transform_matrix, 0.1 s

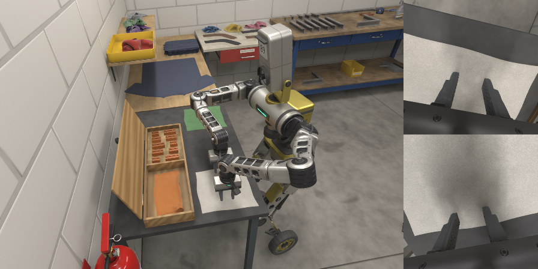R 353 51 854, 0 0 -100, 97 -23 0, 40. L 396 214 856, -1 -1 -100, 97 -23 0, 40. Base. Camera 720 873 1793, -25 -74 -62, -93 36 -5
right matrix: 0.230 0.973 -0.003 0.353 0.973 -0.230 -0.004 0.051 -0.005 -0.002 -1.000 0.854; gripper: 0.040
left matrix: 0.228 0.974 -0.006 0.396 0.974 -0.228 -0.006 0.214 -0.007 -0.004 -1.000 0.856; gripper: 0.040
base: 0.000 0.000 0.000

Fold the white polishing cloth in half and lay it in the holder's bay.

right matrix: 0.230 0.973 -0.001 0.353 0.973 -0.230 -0.003 0.050 -0.003 0.000 -1.000 0.843
left matrix: 0.227 0.974 -0.003 0.396 0.974 -0.227 -0.007 0.214 -0.007 -0.001 -1.000 0.844
